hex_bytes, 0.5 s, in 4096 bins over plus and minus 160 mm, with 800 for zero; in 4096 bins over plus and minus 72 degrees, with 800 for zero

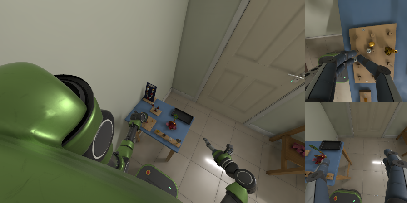R 393 749 192, 31 64 70, 91 0 -41, 126, tips 0 -75 146, 12 74 147, -12 74 147. L -101 980 440, -19 98 7, 68 8 73, 3, tips 0 10 146, 12 -8 146, -12 -12 147. Base. Head 32 56. Camera 1024, 0 83 56, 100 0 0

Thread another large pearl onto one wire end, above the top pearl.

80080080080080080000080080080080080080080080080080E7FB79C800800800FFF800800800800800800800800800800800800800800
